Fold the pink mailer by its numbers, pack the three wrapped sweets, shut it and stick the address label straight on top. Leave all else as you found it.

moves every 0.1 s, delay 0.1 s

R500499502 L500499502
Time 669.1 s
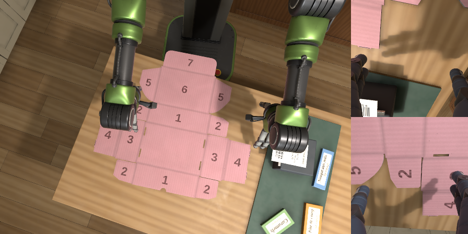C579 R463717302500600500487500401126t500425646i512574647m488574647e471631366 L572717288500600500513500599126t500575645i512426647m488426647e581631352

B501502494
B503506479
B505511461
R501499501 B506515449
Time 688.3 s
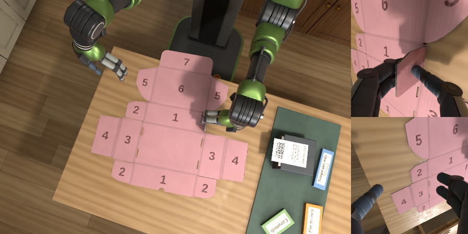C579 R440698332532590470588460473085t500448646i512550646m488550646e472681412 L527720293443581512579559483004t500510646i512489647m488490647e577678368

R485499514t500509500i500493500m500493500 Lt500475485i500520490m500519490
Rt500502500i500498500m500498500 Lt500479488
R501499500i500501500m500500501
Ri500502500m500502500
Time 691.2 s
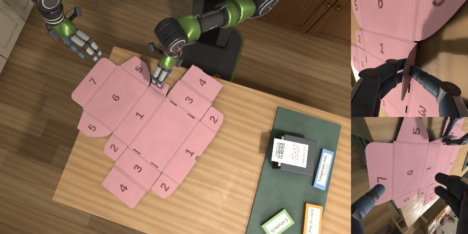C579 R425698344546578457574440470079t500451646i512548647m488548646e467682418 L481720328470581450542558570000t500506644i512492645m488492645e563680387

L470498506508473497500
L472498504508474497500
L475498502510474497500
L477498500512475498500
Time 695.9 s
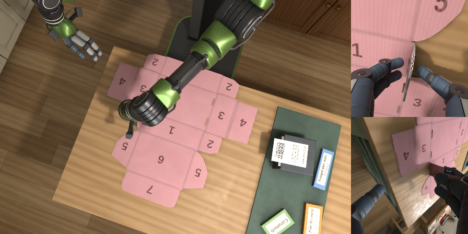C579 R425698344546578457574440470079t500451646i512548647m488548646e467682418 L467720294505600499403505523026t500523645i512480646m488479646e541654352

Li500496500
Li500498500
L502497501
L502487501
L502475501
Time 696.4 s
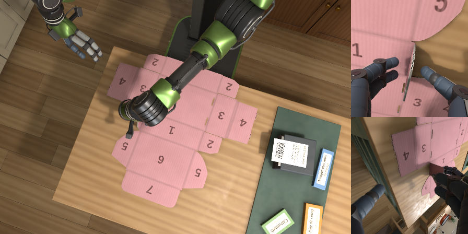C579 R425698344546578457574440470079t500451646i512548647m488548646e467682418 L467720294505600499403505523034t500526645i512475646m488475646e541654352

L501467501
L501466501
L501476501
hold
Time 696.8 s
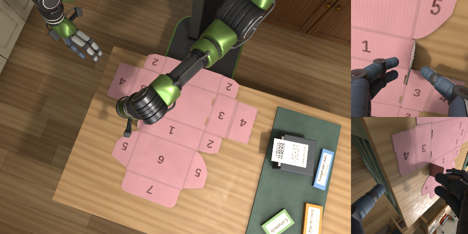C579 R425698344546578457574440470079t500451646i512548647m488548646e467682418 L467709294505600499403505523034t500526645i512475646m488475646e542654353

hold
hold
hold
R501497501 L502497501
R501490501e499491499 L502491501e499490499
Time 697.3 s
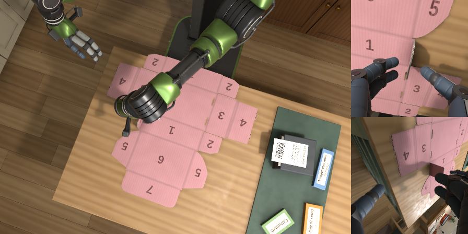C579 R425698344546578457574440470079t500451646i512548647m488548646e467682418 L467708294505600499403505523034t500526645i512475646m488475646e542654353

R501483501e499483499 L502484501e499482499
R502480500e500479499 L501480500e499477499
R502485501e500484499 L502484501e499482499
hold
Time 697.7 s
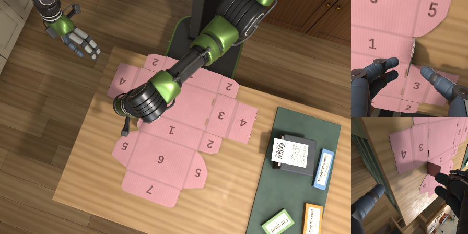C579 R425693344546578457574440470079t500451646i512548647m488548646e467677418 L467703294505600499403505523034t500526645i512475646m488475646e542650353

hold
hold
hold
hold
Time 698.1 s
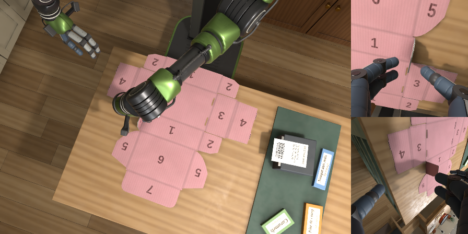C579 R425691344546578457574440470079t500451646i512548647m488548646e467675418 L467701294505600499403505523034t500526645i512475646m488475646e542648353

hold
L508496504488509498500t500508500i500492500m500492500
L514495506478518497500t500516500i500484500m500484500
L519494509472526495500t500523500i500477500m500477500
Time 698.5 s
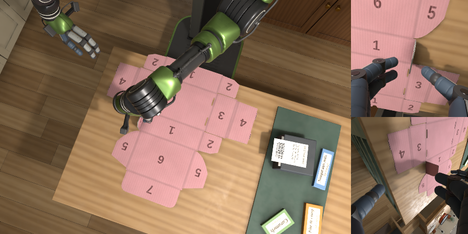C579 R425691344546578457574440470079t500451646i512548647m488548646e467675418 L468701294506599491404508528041t500530645i512472646m488472647e542649354

R505499502499501499500 L522494508472529493500t500527500i500473500m500473500
R521501507497507496500 L523495507474531490500t500524501i500476500m500475500
R540505512495512493500 L523497505476532488500t500525500i500476500m500476500
R554507515494516491500 L524498504478533487500t500526495i500474495m500475495
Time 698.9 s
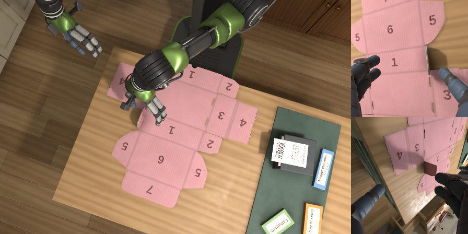C579 R431692345546574452569436467079t500451646i512548647m488548646e472677423 L477699295505588453425534557107t500563646i512439647m488439647e551663368

R559509515493517491500 L524499505478533487500t500526490i500473490m500473490
R559510514493517492500 L525500504479533486500
R559511513492516492500 L524501504481533485500
R558511512492516493500 L524501502483534484500t500504498
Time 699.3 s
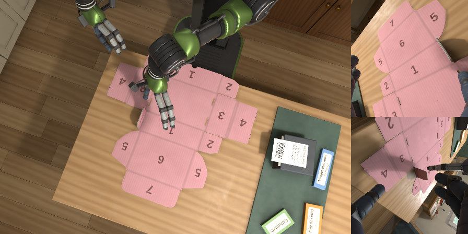C579 R452696350541565436555426460079t500451646i512548647m488548646e488679441 L485698296494573432460561568126t500588637i512414638m488413638e559670376

R558512510493516493500 L524502502485535483500i500498499
R559513509493516495500 L524502501487535481500i500499500
R559514507493516495500 L524503501489535480500
R559516507494516496500 L524504500490534480500
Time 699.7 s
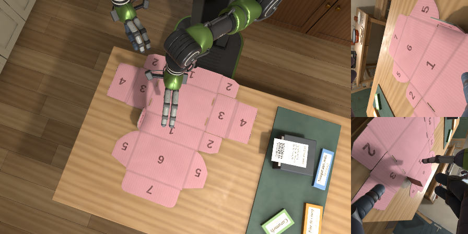C579 R473700353531557424541419457079t500451646i512548647m488548646e498675464 L493699296477563426506577564126t500589636i512412637m488412637e566674382

R557516505494516496500 L523506500491534480500
R556517504494515496500 L522506500492534479500
R555518503495514496500 L520506499494533478500
R555520501496514496500 L520507499497533477500
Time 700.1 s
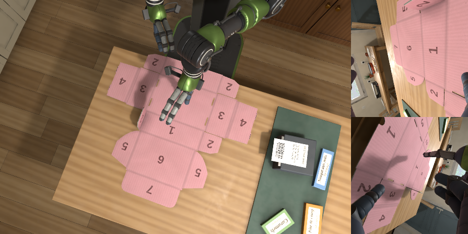C579 R493706354518550415528415456079t500451646i512548647m488548646e483669479 L501701296463564433550575544126t500589636i512412638m488412637e572675384

R554519500496513496500 L519508498499534477500
R540513500497509497500 L519509498500534476500
R521506500 L518510499502533475500
L516510499504532474500
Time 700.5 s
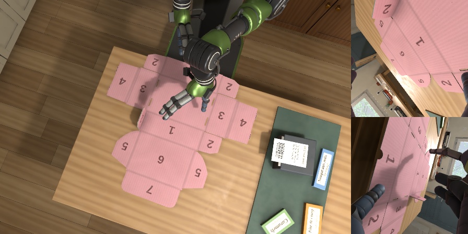C579 R507712354509546412520412456079t500451646i512548647m488548646e468671473 L507705296459576449582555515126t500589636i512412638m488412637e572675383

R501500502500500500500 L514511500506531473500
L512512499507530472500
L510514500508529472500
L508519499509529471500
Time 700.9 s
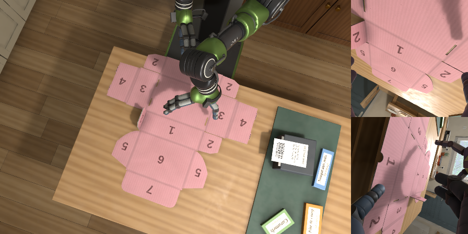C579 R507712354509546412520412456079t500451646i512548647m488548646e468671473 L512710296472591470596524484126t500589636i512412638m488412637e567673378

L506523500510527472500
L504518501508519480500
L502508501504509490500
hold
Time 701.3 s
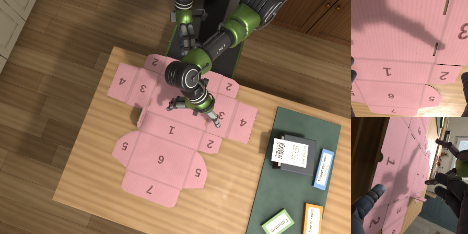C579 R507712354509546412520412456079t500451646i512548647m488548646e468671473 L514717296492598484592501461126t500589636i512412638m488412637e562670373

R502499501
hold
R501500500 L501501501
R500507500 L500511502
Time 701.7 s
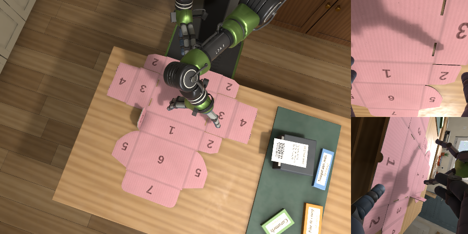C579 R508712354509546412520412456079t500451646i512548647m488548646e468671472 L514716296492598484592501461126t500589636i512412638m488412637e562670373

R499515501 L500523503500499500500
R499520502 L500529503
R499522502 L501528502
R499522502 L501524502
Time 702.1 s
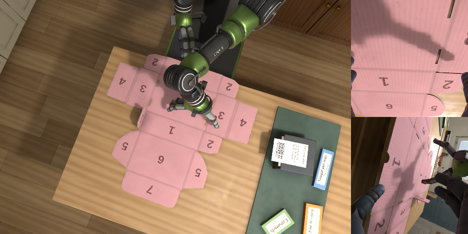C579 R507717354509546412520412456079t500451646i512548647m488548646e468671473 L514724296492598484592501461126t500589636i512412638m488412637e562670374

R499521502500499500500 L501520501
R500515502 L501518501
L500516500
L501512501
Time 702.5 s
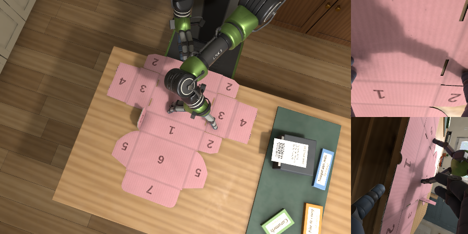C579 R507724354510546412520412456079t500451646i512548647m488548646e468670473 L514732296492598484592501461126t500590636i512411637m488412637e562670374

hold
Lt500498501
Lt500497502i500503502
Lt500496502i500502501m500501500
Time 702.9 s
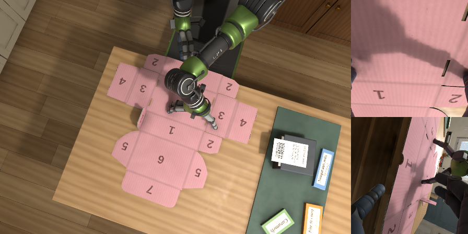C579 R507724355510546412520412456079t500451646i512548647m488548646e469671473 L514732296492598484592501462126t500591635i512410636m488412637e562670373

Lt500493504i500504503m500503502
Lt500490505i500507504m500506503
R500500499 Lt500487507i500509505m500507504
R499500498 Lt500487507i500510506m500507504
Lt500487507i500511506m500507504
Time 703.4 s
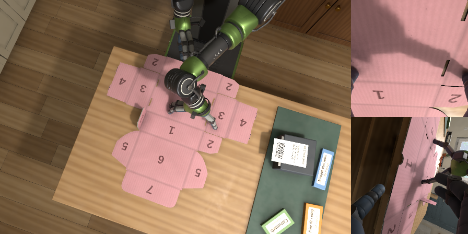C579 R507724355510546412520412456079t500451646i512548647m488548646e469671473 L514732296492598484592501462126t500589636i512409636m488415639e562670373

hold
hold
R498502492 Lt500488506i500510505m500506502
R496502485 Lt500489506i500509505m500505502
R494499482
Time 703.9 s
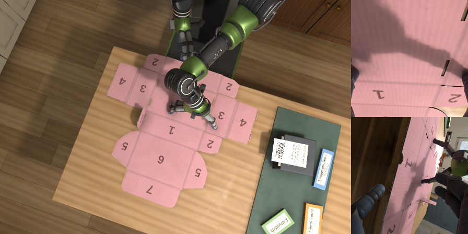C579 R506724353510546412520412456079t500451646i512548647m488548646e471671472 L514732296492598484592501462126t500589636i512410636m488415639e562670373

R495494484 Lt500488507i500510506m500506503
R496486488 Lt500486507i500511506
R497477489 Lm500507503
R495469485 Lt500487507i500510506m500506503
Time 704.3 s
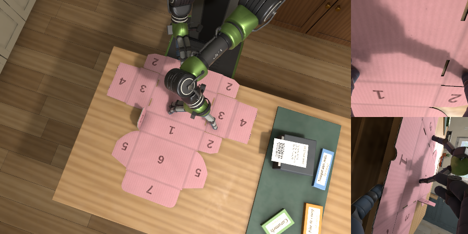C579 R504722348510546412520412456081t500450646i512548647m488548646e474673470 L514732296492598483592501462126t500589636i512410636m488416639e562670373

R492463479
R488464471500498500500t500504500
R484469467500495501500t500506500
R477480468499490501500t500508500 Lt500489506i500509505m500504502
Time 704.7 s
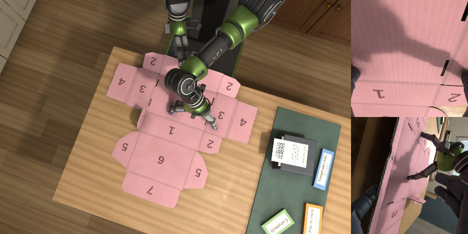C579 R502711343510547412520413456085t500446645i512548647m488548646e478674466 L514731296492598483593501462126t500589636i512409636m488417640e561670373

R471489472499485501500t500508500 Lt500490505m500503501
R469498475499481500500t500508500 Lt500491505i500508504m500502501
R471503475499480500500 Lt500492505i500507504
R477509475499485501500t500504501 Lt500491505i500508504
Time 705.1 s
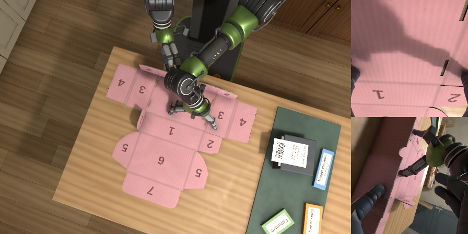C579 R492706332527547416528413460078t500452645i512548647m488548646e487678455 L514732296492598483593501463126t500589636i512410636m488416639e561670373

R485512477499491501500 Lm500503502
R492510484t500500501
R498504495499497501500t500498500
R503496515499492502500t500497500
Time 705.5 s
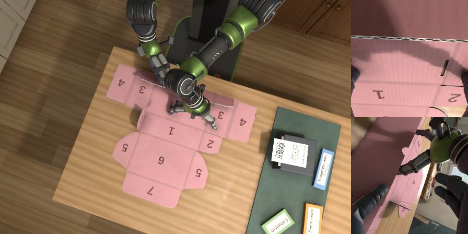C579 R487709325537546419532412464075t500456646i512548647m488548646e487679448 L514732296492598483593501463126t500589636i512410636m488416640e561670373

R507493534498486504500t500496500
R505499547497481504500t500495500
R502508548496478504500t500495500
R494515541497477504500t500495500
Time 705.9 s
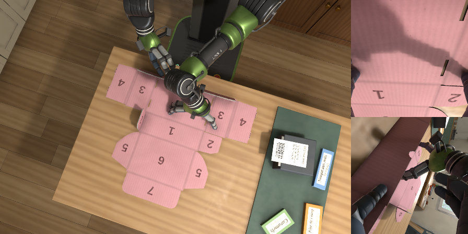C579 R489708335546546424540413471077t500454646i512548647m488548646e490677455 L514732296492598483593501463126t500589636i512410636m488416640e561670373

R487517531497477504500
R480517523498478505500t500499500
R478515517498479505500t500501500
R484510511499486504500
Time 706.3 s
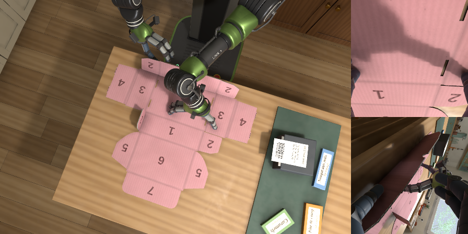C579 R484714349565546440551415489081t500449646i512548647m488548646e496677456 L514732296492598483593501463126t500589636i512410636m488416640e561670373

hold
R499501501500498501500
hold
hold
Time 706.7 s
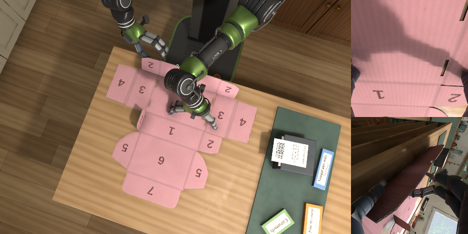C579 R481716351569548446554416495080t500450646i512548647m488548646e496677455 L514732296492598483593501463126t500589636i512410636m488416640e561670373

R490504501500489500500
R480506499500480500500
R475502480500482500500
R480495459
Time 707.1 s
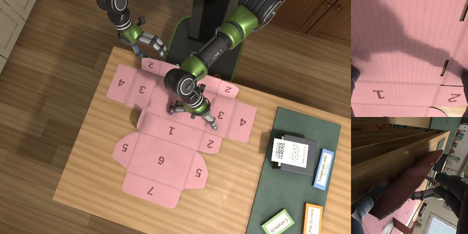C579 R477717351576548456554416503080t500450646i512548647m488548646e491679445 L514732296492598483593501463126t500589636i512410636m488416640e561670373

R500489449
R522487451
R542491464500500501500
R551497478
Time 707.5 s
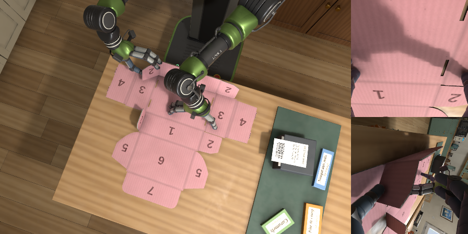C579 R479714334578548460554416505080t500450646i512548647m488548646e484679434 L513732296492598483593501463126t500589636i512410636m488416640e562670373

R549504497
R541509510t500501500
R525508512
R509503506
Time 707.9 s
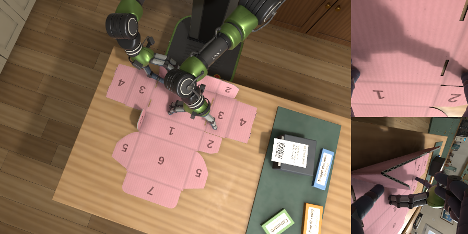C579 R495715333578549460555417505080t500450646i512548647m488548646e486679439 L514732296492598483593501463126t500589636i512410636m488416640e561670373

R487495494t500501500
R468489487
R454487492t500501500
R451489501
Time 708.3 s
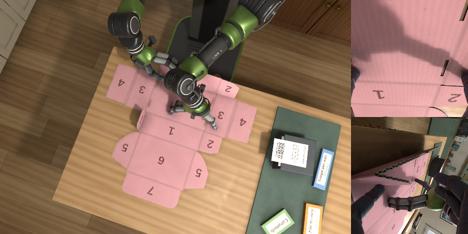C579 R489713331578548460554416506080t500451646i512548647m488548646e484679434 L514732296492598483593501463126t500589636i512410636m488416640e561670373

R465494506t500500499
R483497504t500499500
Rt500499500
hold
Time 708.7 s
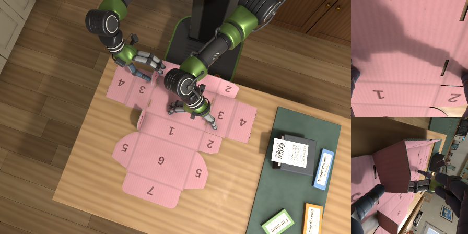C579 R478711333578548460554416506080t500451645i512548647m488548646e483679432 L514732296492598483593501463126t500589636i512410636m488416640e561670373

hold
R501500500
R498499498501499502500t500497500i500503500m500503500 Lt500492505i500507504m500502501
R485494490506496509500 Lt500495503i500504503m500499500
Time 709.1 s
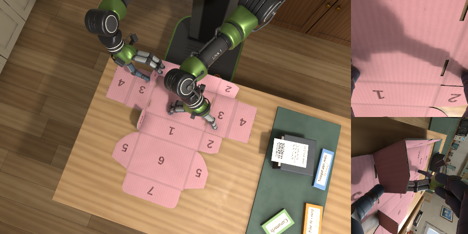C579 R478711333578548460555416505080t500450645i512548647m488548646e483679432 L514732296492598483593501463126t500589636i512410636m488416640e561670373

R475489482510494515500t500498500 L502508502t500501499i500499500m500494496
R478489484508495513500 L501499502501501500500t500504497i500497499m500491495
R489494491505497507500 L501488502t500505496i500498498m500491494
L501477502500500500500t500505497i500498498
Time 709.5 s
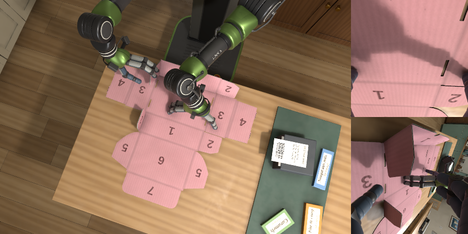C579 R471708328573561469565424502085t500448645i512550647m488550647e478678422 L513732296493598484593501462126t500590635i512408635m488412637e561670373

L501472502500499500500t500503498i500499499m500498498
L501480502t500501500
Lt500499501
hold
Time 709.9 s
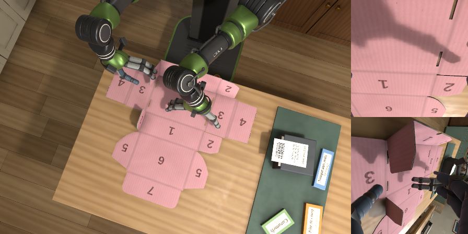C579 R470708328572563470566425501085t500448645i512551647m488551647e478678421 L513724296493598484593501463126t500595632i512407634m488408634e562670374

Lm500499500
hold
L501499501
hold
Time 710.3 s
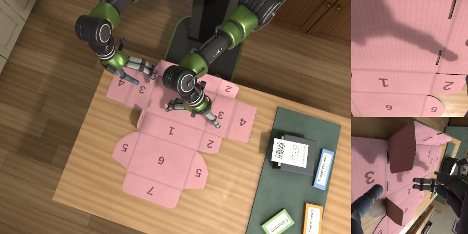C579 R470708328572563470566425501085t500448645i512551647m488551647e478678421 L513724296493598484593501463126t500594633i512407634m488407634e562670374

R501499503
R502499503
hold
R501500501
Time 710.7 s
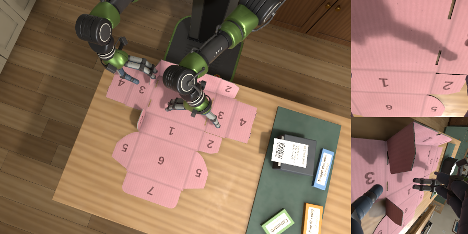C579 R471708328572563470566425501085t500448645i512551647m488551647e478678422 L513724296493598484593501463126t500594633i512407634m488407634e562670374

hold
hold
hold
R500486490503493508500 L518485496501500508500t500493505i500509506m500508505
R501474480506486517500 L536472491502499516500t500489508i500512509m500511508
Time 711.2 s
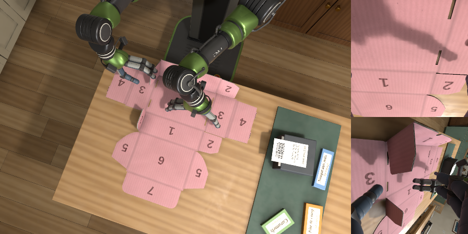C579 R470708328572563471566425501085t500448645i512551647m488551647e478678422 L514723296492598484593501463126t500594633i512407634m488407634e562670374

R503467473507481523500 L551468489503500524500t500488508
R508472473505479523500 L553474490504503528500t500487508i500512508m500513508
R511481476502478522500 L550484496504506530500t500487506i500514506m500514506
R513489480499476521500 L544491502504507531500t500488504i500515504m500514505
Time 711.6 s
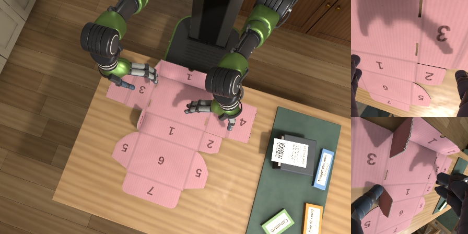C579 R472698318555584493583447517085t500448645i512551647m488551647e477673404 L532713292459591490586534462126t500578644i512422645m488422644e578676380

R517496483496475520500 L539497510505508530500t500490502i500513502m500511502
R521499485494474518500 L536499515505509530500t500487501i500512501m500512501
R524503486493473516500 L535502521507509530500t500488500i500512500m500512500
R526505485492472514500 L534505528508509529500t500489500i500511500m500512500
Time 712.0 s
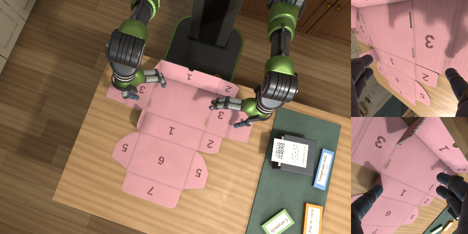C579 R478697312534594502583469547085t500448645i512551647m488551647e482671399 L545712297428569502562566457108t500563646i512439647m488438647e588678388

R524508484490472513500 L532507539508508524500t500490500i500511500m500511500
R520512483489473512500 L528508549507506518500t500493500i500504500m500505500
R512522479487473509500 L523507558507503510500t500493500i500505500m500505500
R505533475487475507500 L517505559505501504500t500499500
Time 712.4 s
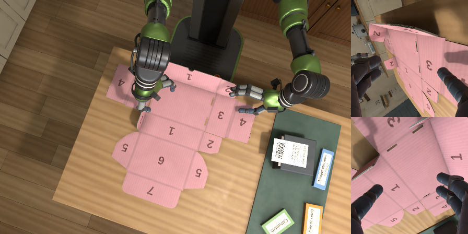C579 R485702305519598500564488576085t500448645i512551647m488551647e486672401 L555714313414549513540582460089t500553646i512447647m488447647e591679399

R500544479489482503500 L509502542503501500500t500496500i500504500m500505500
R499550488493491501500 L503501521t500492500i500506500m500506500
R498549495497497500500 Lt500482499i500513500m500513500
R499542499 L500501500501500500500t500498500i500502500m500502500
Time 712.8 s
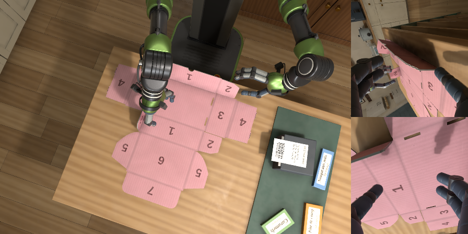C579 R486717300516599494551497586085t500448645i512551647m488551646e486673403 L558715324414548515540583462078t500548646i512452647m488452647e590679408

R500532500 L500500500t500505500i500498500m500498500
R500524502 Lt500509500
R500519502
R500517502
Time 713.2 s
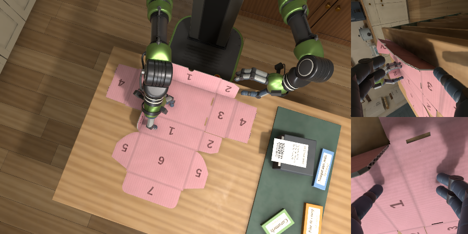C579 R485728299516598493551498586085t500449645i512552646m488551647e485673405 L558715324414548515540584463079t500549646i512453647m488453647e590679408

R500514502
Li500499500
Rt500499501
Rt500498501i500498502
